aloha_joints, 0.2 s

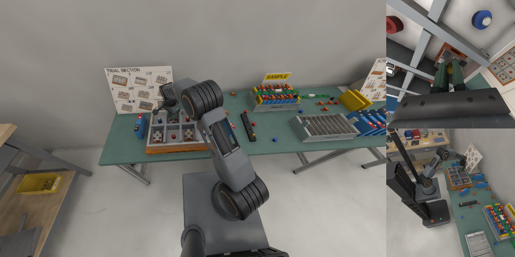R joints -26 47 79 0 55 -107, 546 240 97, -1 -1 -100, 73 68 -2, 12. Torso joints 522. Base. Head -5 56. Camera 11 160 718, 56 -5 -83, -9 -100 0
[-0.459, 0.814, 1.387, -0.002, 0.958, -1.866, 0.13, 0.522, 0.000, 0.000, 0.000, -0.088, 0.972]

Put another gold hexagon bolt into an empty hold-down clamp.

[-0.459, 0.823, 1.388, -0.001, 0.947, -1.866, 0.00, 0.522, 0.000, 0.000, 0.000, -0.089, 0.970]
